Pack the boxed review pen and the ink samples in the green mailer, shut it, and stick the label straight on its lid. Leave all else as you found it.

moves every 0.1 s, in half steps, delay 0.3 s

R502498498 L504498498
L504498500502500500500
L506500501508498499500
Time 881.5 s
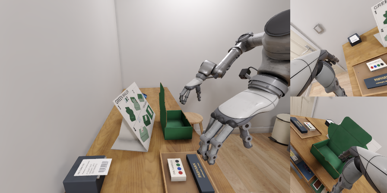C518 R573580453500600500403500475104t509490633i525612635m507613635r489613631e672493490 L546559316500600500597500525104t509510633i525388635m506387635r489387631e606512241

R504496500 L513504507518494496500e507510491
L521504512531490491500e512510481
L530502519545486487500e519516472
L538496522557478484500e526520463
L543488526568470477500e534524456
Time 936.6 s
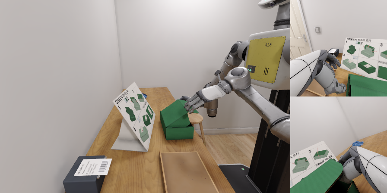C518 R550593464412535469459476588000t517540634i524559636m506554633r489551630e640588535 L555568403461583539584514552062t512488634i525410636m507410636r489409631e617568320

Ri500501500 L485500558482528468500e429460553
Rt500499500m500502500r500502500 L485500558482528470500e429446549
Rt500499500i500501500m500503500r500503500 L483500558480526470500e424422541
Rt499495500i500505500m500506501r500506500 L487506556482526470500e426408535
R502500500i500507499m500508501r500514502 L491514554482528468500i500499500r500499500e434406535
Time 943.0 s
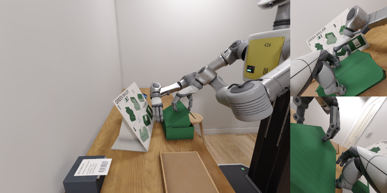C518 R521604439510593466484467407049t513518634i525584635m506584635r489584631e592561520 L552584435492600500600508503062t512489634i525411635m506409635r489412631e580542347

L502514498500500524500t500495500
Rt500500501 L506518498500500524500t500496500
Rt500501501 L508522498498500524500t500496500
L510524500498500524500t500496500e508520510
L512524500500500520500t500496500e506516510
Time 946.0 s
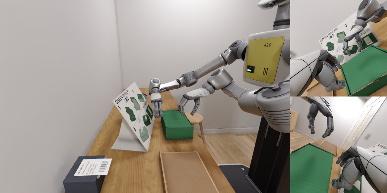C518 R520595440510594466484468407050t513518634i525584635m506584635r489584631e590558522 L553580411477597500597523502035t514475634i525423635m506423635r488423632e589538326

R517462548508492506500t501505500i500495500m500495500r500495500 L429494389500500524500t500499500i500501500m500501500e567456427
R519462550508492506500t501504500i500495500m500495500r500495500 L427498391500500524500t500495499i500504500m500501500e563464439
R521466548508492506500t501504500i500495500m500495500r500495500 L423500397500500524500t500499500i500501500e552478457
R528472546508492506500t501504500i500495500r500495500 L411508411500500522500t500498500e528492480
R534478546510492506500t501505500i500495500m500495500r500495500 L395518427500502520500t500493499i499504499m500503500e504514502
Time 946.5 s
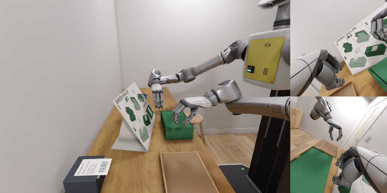C518 R522583450506596472490473404032t515527634i525574635m506575635r489575631e590552531 L535578382455589500589545501025t515471634i525429635m506429635r488429632e607527302

R540484546510492506500t501505500i500495500m500495500r500495500 L385522441500502520500t500499500i500499500m501500500e488530516
R540488542508492506500i500495500m500495500r500495500 L383526447500500520500t500501500i500499500m500499500e476542528
R534490532506494504500t501505500i500495500m500495500r500495500 L383526451500500520500m500499500e468548538
R524492522504496502500t501505500i500495500m500495500r500495500 L381526451500500520500e464554546
R514496512t501505500i500495500m500495500r500495500 L381526451500502520500e459558556
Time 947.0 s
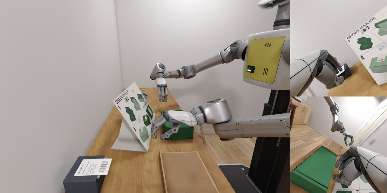C518 R530577462501598480498481402018t516533634i525567635m506568635r489567631e594547543 L508581362440580500580560500017t516465634i524432635m507431635r488429632e613526297

Rt501505500i500495500m500495500r500494500 L388526453500502518500e455558564
Rt501504500i500494500m500495500r500494500 L414522463500500514500e459544560
Rt501505500i500494500m500495500 L444516475500500510500
Rt501504500m500496500 L474504488
Rt500501500m500499500 L494500496
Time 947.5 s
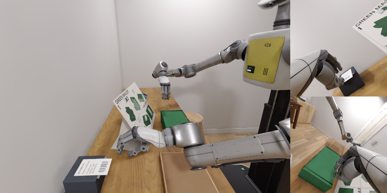C518 R534577466500599483501483401003t517540634i525559636m506560635r489559632e597546549 L477588349428570501570572500022t515468634i525431635m506431635r488429632e604538309

Rt501506498i499496498m500498499
Rt501512496i498493497m500496498
Rt502518494i498490496m500495498
Rt501509497i499495498m500498499
Rt500502499i499497499m500501500 L502496504
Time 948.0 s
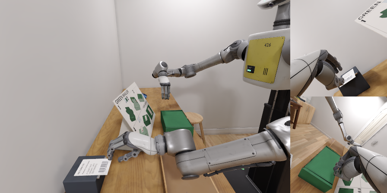C518 R534576466500599483501483401000t517544634i525555636m506555635r489556632e597546549 L471589347426567501567574500022t515468634i525431635m506431635r488429631e600542314

Rt500501499m501500500 L502494504
Ri499497499
Rm500499500
hold
hold
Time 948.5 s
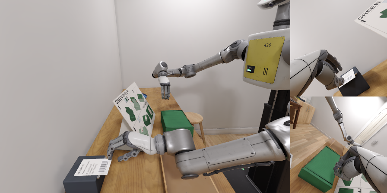C518 R534576466500599483501483401000t518545634i525556636m507555635r489556632e597546549 L471589347426567501567574500022t515468634i525431635m506431635r488429631e600542315

Le500514508
L502496504e512538514
Le520556520
L504498502e520562524
Le520562530
Le518560534
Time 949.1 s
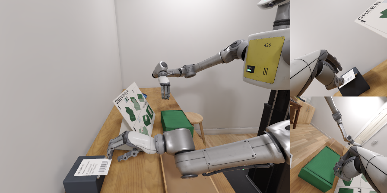C518 R534576466500599483501483401000t518545634i525555636m506554635r489556632e597546549 L471589347426567501567574500022t515468634i525431635m506431635r488429632e601545315

Le516558540
Le514556544
Le513554550
Le511552554
Le507546558
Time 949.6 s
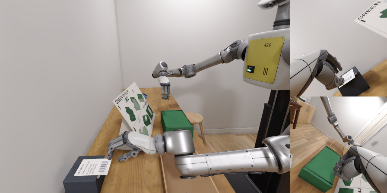C518 R534576466500599483501483401000t518545634i525555636m506554635r489556632e597546549 L471589347426568501568574499022t515468634i525431635m506431635r488429631e607560322

L504494502500498502500e505538554
Le502530546
Le500522538
Le498514532
Le498512528
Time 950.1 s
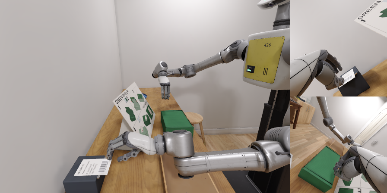C518 R534576466500599483501483401000t518545634i525555636m506554635r489556632e597546549 L471590347426567501567574500022t515468634i525431635m506431635r488429631e611573334

Le498512526
Le496510526
Le496508526
Le496508528
Le496510526
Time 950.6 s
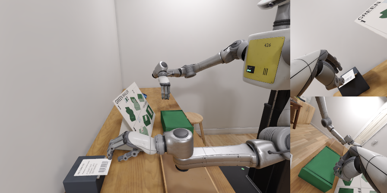C518 R534577466500599483501483401000t518545634i525555636m506554635r489556632e597546549 L471589347426567501567574500022t515468634i525431635m506431635r488429632e611577340

Le496508526
Le496508526
Le494506526
L502500500
L498512500498498506500
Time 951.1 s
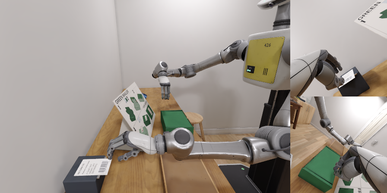C518 R534576466500599483501483402000t518545634i525555636m506554635r489556632e597546549 L471589347426567501567574500022t515468634i525431635m506431635r488429631e612579345

L492526498498498512500
L486542502498500516500
L480546502500498518500
L472532504500498512500
L466514504t500499500i500501500m500501500r500502500
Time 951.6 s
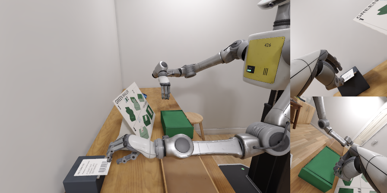C518 R534576466500599483501483401000t518545634i525555636m506554635r489556632e597546549 L470593347422563500563578500022t515468634i525431635m506431635r488429632e611582354

L468498498t500497500
L476496498t501492498i500504499m500502499r500505500
L490494498t500498500i500502500m500503500r500503500
L502492498500500500500t500498500i500504500m500504500r500505500
L508492498m500504501
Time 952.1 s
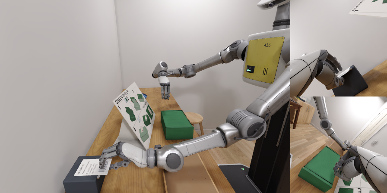C518 R534577466500599483501483402000t518545634i525555636m506554635r489556632e597546549 L461599348418557500557582500019t516467634i525431635m506431635r488431631e599575368

L510492498t500498501i500504500m500505500r500505500
L508494498t500498501i500504500m500505500r500506500
L508494498t500497501i500504501m500505500r500506500
L506492500t501495500i500504500m500505500r500506500
L506494500t501494500i500505500m500505500
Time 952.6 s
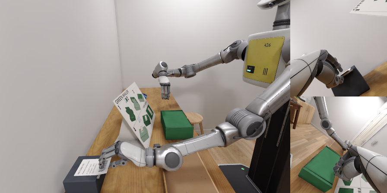C518 R534576466500598483501483402000t518545634i525555636m506554635r489556632e597546549 L461598347418557500557582500010t516463634i525437635m506437635r488438632e598574368

Lt501494500i500506500m500504500
Li500503500m500501500
Lt501494497i499502498m500502498r500504499
Lt501489495i499505496m500503497
Lt502485494i499506496m500504498
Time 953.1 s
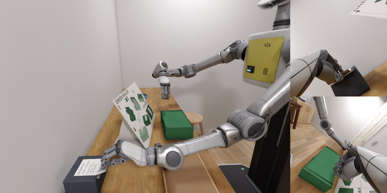C518 R534576466500598483501483402000t518545634i525555636m506554635r489556632e597546549 L462597347418557500557582500000t517459635i525443637m507443636r488444632e599575367

Lt501485494
L506496498t501485495
L506496496t501486495r501503499
L506498496t501487495m499504498
Lt501487496
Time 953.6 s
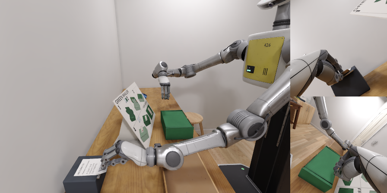C518 R534576466500598483501483402000t518545634i525555636m506554635r489556632e597546549 L462597347418557500557582500000t517457634i525444635m507444635r488446632e599575367

Lt501487496r500503498
Lt501488496r500504498
L504492498t501488495
L504484498t501488495r500503499
L504470496500500496500t501488495
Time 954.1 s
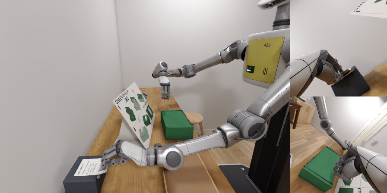C518 R534576466500598483501483402000t518545634i525555636m506554635r489556632e597546549 L462597347418557500557582500000t517456634i525443635m506443635r489446632e599575367

L504454496502500494500t500488496
L508438498502500494500t500489496m500504498
L516432498500500494500t500489496
L530428498500500492500t500489496
L542422500500500490500t500489496e535492396
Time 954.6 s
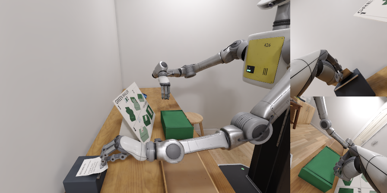C518 R534576466500598483501483402000t518545634i525555636m506554635r489556632e597546549 L462590347420559500559580500000t518455634i525443635m506444635r489449631e601576364

L558432509500502490500t500489496e541490404
L574450525500502492500t500489496e547498422
L590472535500502492500t500489496e557512443
L600486545502500494500t500489496e566524463
L607494549502500494500t499489496e568528479
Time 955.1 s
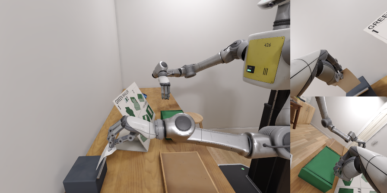C518 R534576466500598483501483402000t518545634i525555636m506554635r489556632e597546549 L472573348425566499566575500000t518456634i525443635m506444635r489449631e610577341

L609496549500500494500t499489496e570528487
L609496549t499489496e566526493
Rt500504499 L609498551500500496500t499489496
Rt500504499 L609498551500500494500t499489496
Rt500504499 L609496551500500494500t499489496
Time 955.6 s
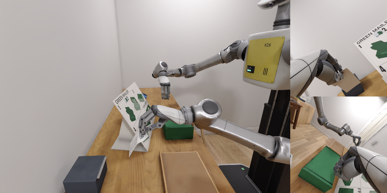C518 R534576466500598483501483402000t518545634i525555636m506554635r489556632e597546549 L499570360428570500570572501000t518456634i525443635m506444635r489449631e629582331

Rt501503499 L607496549500500496500t499489496
L605498551500500496500t499489496e558522517
L595500563500500502500t499489496e556528535
L581504579500500510500t499489496e559536565
L565508593500500518500t499489496e565542595
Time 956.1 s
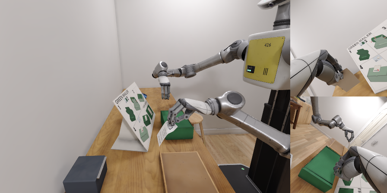C518 R534576466500598483501483402000t518545634i525555636m506554635r489556632e597546549 L528570373431573500573569501000t518456634i525443635m506444635r489449631e647590333

L555510603498500524500t499490496e571538611
L549514607498500528500t499490496e571530609
L545514610498500528500t498490496e549514571
L537518608500502526500t498489496e512504528
L525520602500502524500t498489496e474500500
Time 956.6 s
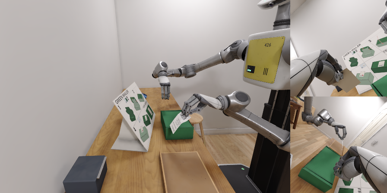C518 R534576466500598483501483402000t518545634i525555636m506554635r489556632e597546549 L546572396423563499563577501000t518456634i525443635m506444635r489449631e664599351

L515524596500502522500t498489496e454502500
L507524592498502518500t498490497m500505498e438500505
L505522590498502516500t498490497e434498515
L503520588500502516500t498489496
L505518574500502514500t498489496
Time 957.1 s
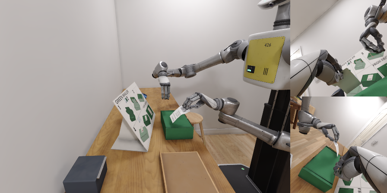C518 R534577466500598483501483402000t518545634i525555636m506554635r489556632e597546548 L553576422411545498545589502000t518456633i525443635m506444635r489449631e667601360

L505512554500502510500t498489496
L502506530t498489496
Lt498489496
Lt498489496
Lt498490496
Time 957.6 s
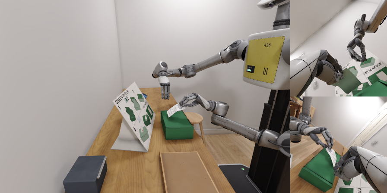C518 R534577466500598483501483402000t518545634i525555636m506554635r489556632e597546549 L554580441406534499534594501000t518456634i525443635m507444635r489449631e655601367

Lt498490496
Lt498490496
Lt498489496i498505498
L500500498t498489496
Lt498489496
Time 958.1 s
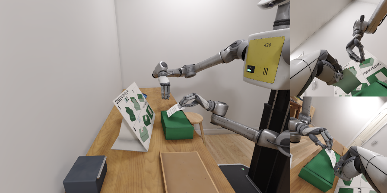C518 R534576466500598483501483402000t518545634i525555636m506554635r489556632e597546549 L554580441406535499534594501000t518456634i525443635m507444635r489449631e655601368

Lt497489496
Lt497489496
Lt497490496
R502500494 L502502498498500500500t497490496
R504508478 L500510500494500500500t497490496
R508518458 L500522502492500500500t497490496
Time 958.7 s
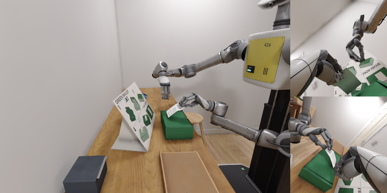C518 R534577466500598483501483402000t518545634i525555636m506554635r489556632e597546549 L554581441406535499535594501000t518456634i524443635m507444635r489449631e655601368

R509530436 L500532502492502500500t497489496
R511538420 L502536500492502500500t497490496
R513540416 L506536500t497490496
R513538424500500502500 L508532500t496490496
R515538448 L508528500t496490496
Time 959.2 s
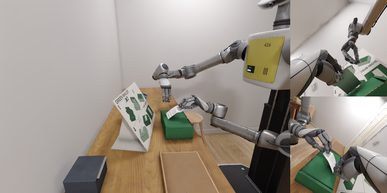C518 R535580458500598483501483402000t518545634i525555636m506554635r489556632e596548544 L553585442406534498534594496000t518456633i524443635m507444635r489449631e654600367

R518540468 L508520500t496490496i500505498
R516536484 L506510500t496490496
R512530492e510524488 Lt496489496
R508524496 Lt496489497
R506522498 Lt496489497
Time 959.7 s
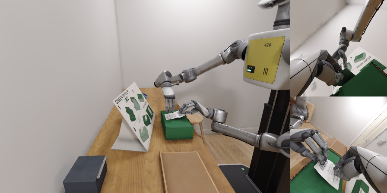C518 R538591442500599483501483401000t518545634i525555636m506554635r489556632e594554535 L554593442406534497534594494000t518456633i524443635m507445635r489449631e654600366

R502516500 Lt496489496m500504497
R504518498t502508497i499494498m500498499 L502498498t496489496m499505497
Rt503514495i498490496m500496498 Lt496488496i499504499
Rt503514495 Lt496488496
Rt501514495i497489495 Lt496488496r500502499
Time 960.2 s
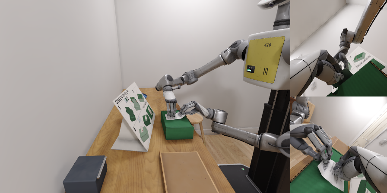C518 R540597441500598483501483402000t518546633i525556636m506554635r489556632e596558534 L555594442406535497535594494000t517457634i525443635m507444635r489448631e654600366

Rt501514495 Lt496488495
Rt501514495 Lt497491497i499503499m500503498r500502499
Rt501513495 Lt499497499i500501499m500501499r500501500
Rt501513495 Lt500501500i500499500m500499500r500499500
Rt501513495
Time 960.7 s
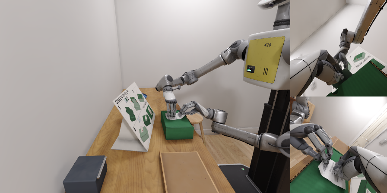C518 R540597441500598482501482402000t518548633i526556636m507554635r489556632e596558534 L555594442406535497535594494000t517457634i525443635m506444635r489448631e654600366

Rt501513495 Li500498500m500499500r500498500
Rt501513495 Lt500499499i500498500m500498500
Rt501513495 Lt500501499i500496500m500496500r500496500
Rt501513495 Lt499505499i500493500m500491500r500492500
Rt501513495 Lt499509499i500490500m500489500r500485500
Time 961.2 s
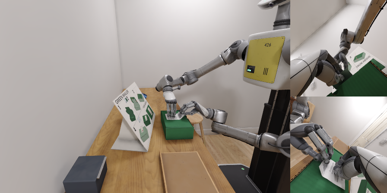C518 R540597441500598483501483402000t518549633i526557636m507554635r489556632e596558534 L555594442406534497535594494002t517461635i525443635m506444635r489446631e654600366

Rt501512495 Lt498512499i500488501m500487501r500484500
Rt501512495 Lt498514499i500489501m501489501r500489500
Rt501512495 Lt498513499r500492500
Rt501512495 Lt498513500
Rt501512495 Lt498513500
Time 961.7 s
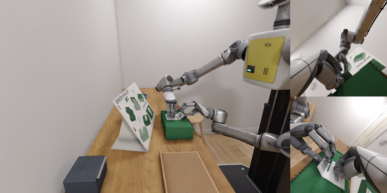C518 R540597441500598483501483402000t518549633i526557636m507554635r489556632e596558534 L555593442406534497534594494021t515469634i525432635m506431635r489432631e654600366

Rt501512495 Lt498513501
Rt501512495 L504506496t498514501
Rt501512495 L502504496t497515501
Rt501512495 L500500496t497516501
Rt501512495 L498496496
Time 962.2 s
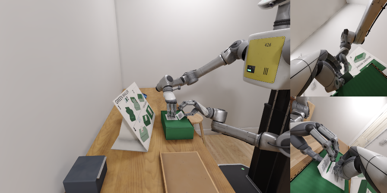C518 R540597441500598483501483402000t518549633i526557636m507554635r489556632e596558534 L554593443406535497535594494031t515471633i525425636m507424636r489424631e654600366

Rt501512495 L496492496
Rt501512495 L494492496t498513501
Rt501512495 L494492496t498510501
Rt501512495 Lt499506501
Rt501512495 L496498494t499503501
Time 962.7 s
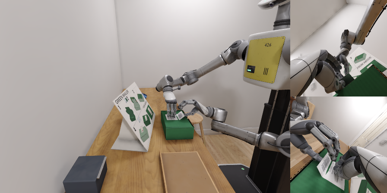C518 R540597441500598482501482402000t518549633i526557636m507554635r489556632e596558534 L554591443406535497535594494038t514479634i525425636m507424636r489424631e654601367

Rt501512495 Lt500500501
Rt501512495 Lt500499501
Rt501512495 Lt501494500
Rt501512495 Lt501491500
Rt501512495 Lt501492499
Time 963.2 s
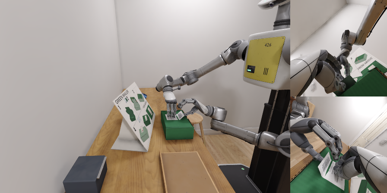C518 R540597441500598482501482402000t518549633i526557636m507554635r489556632e596558534 L553590443406535497535594494043t513484635i525425636m507424636r489424631e653600367

Rt501512495 L508500500
Rt501512495 L512500500
Rt501512495 L516500498
Rt501512495 L516498498
Rt501512495 L512498498
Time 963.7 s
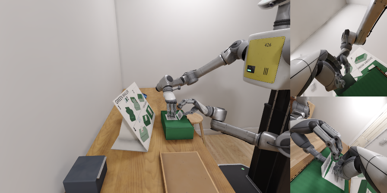C518 R540597441500598483501483402000t518549633i526557636m507554635r489556632e596558534 L554590442406534497534594494034t514475635i525425636m507424636r489424631e653600366

Rt501512495
Rt501512495
Rt501512495
Rt501512495
Rt501512495 L506500498
